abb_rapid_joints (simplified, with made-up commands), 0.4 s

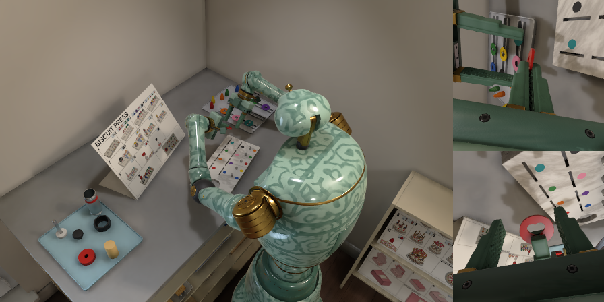R joints 51 41 -26 96 124 -118 -9, 517 -221 126, 6 57 -82, -99 11 0, 60. L joints 60 -8 -41 68 96 -90 68, 516 -172 131, -8 -80 -59, 7 59 -80, 2. Torso joints 312. Base. Camera -213 740 1215, 42 -54 -73, -77 -64 2
T_ROB_R: MoveAbsJ [51.2,40.8,-26.3,95.8,123.7,-117.7,-9.1], v10, fine, tool0;
T_ROB_R: g_MoveTo 60.0;
T_ROB_L: MoveAbsJ [60.3,-7.9,-40.9,67.7,96.3,-90.2,67.8], v10, fine, tool0;
T_ROB_L: g_MoveTo 2.0;
Set_torso [312.4];
Set_base [0.0,0.0,0.0];

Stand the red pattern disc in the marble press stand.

T_ROB_R: MoveAbsJ [50.5,41.3,-22.9,89.1,109.1,-108.7,-2.5], v200, fine, tool0;
T_ROB_L: MoveAbsJ [67.3,-3.7,-48.0,68.3,108.5,-112.2,58.1], v200, fine, tool0;
T_ROB_L: g_MoveTo 0.3;
Set_base [0.2,-0.1,0.0];
